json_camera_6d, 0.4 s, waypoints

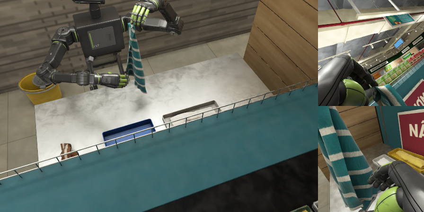R -206 -167 1504, 43 -19 88, 89 22 -39, 52, tips 15 14 124, 21 80 125, 4 80 125, -12 81 122, -27 83 110. L -120 -397 1294, -42 90 -8, 27 21 94, 0, tips 13 -45 121, 20 -55 126, 4 -50 123, -12 -48 122, -28 -50 109. Base. Camera 2164, -2 -64 -77
{"right": {"position": [-0.206, -0.167, 1.504], "rotation": [0.122, -0.955, -0.269, 0.894, 0.224, -0.387], "gripper": 0.052, "thumb": [0.015, 0.014, 0.124], "index": [0.021, 0.080, 0.125], "middle": [0.004, 0.080, 0.125], "ring": [-0.012, 0.081, 0.122], "little": [-0.027, 0.083, 0.110]}, "left": {"position": [-0.120, -0.397, 1.294], "rotation": [-0.867, -0.376, 0.328, 0.265, 0.210, 0.941], "gripper": 0.000, "thumb": [0.013, -0.045, 0.121], "index": [0.020, -0.055, 0.126], "middle": [0.004, -0.050, 0.123], "ring": [-0.012, -0.048, 0.122], "little": [-0.028, -0.050, 0.109]}, "base": [0.000, 0.000, 0.000]}

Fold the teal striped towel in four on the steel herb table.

{"right": {"position": [-0.188, -0.174, 1.540], "rotation": [0.123, -0.955, -0.269, 0.894, 0.224, -0.387], "gripper": 0.043, "thumb": [0.015, 0.017, 0.124], "index": [0.021, 0.077, 0.125], "middle": [0.004, 0.077, 0.125], "ring": [-0.012, 0.077, 0.122], "little": [-0.027, 0.079, 0.110]}, "left": {"position": [-0.120, -0.397, 1.294], "rotation": [-0.867, -0.376, 0.328, 0.265, 0.210, 0.941], "gripper": 0.000, "thumb": [0.019, -0.064, 0.112], "index": [0.020, -0.040, 0.119], "middle": [0.004, -0.047, 0.121], "ring": [-0.012, -0.048, 0.122], "little": [-0.028, -0.050, 0.109]}, "base": [0.000, 0.000, 0.000]}
